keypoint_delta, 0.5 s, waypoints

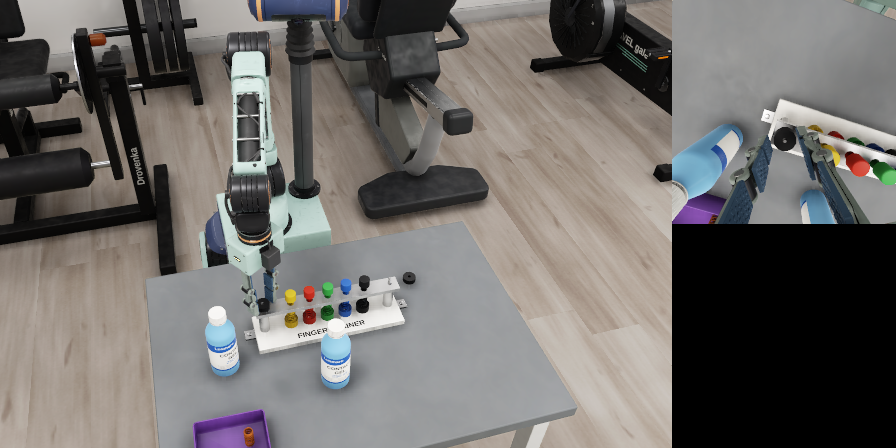R -144 1028 909, 0 100 0, 66 0 75, 37. Base. Camera 2034, 1 67 74, 100 -1 0

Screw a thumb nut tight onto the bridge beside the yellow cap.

R499500499513500516489500486
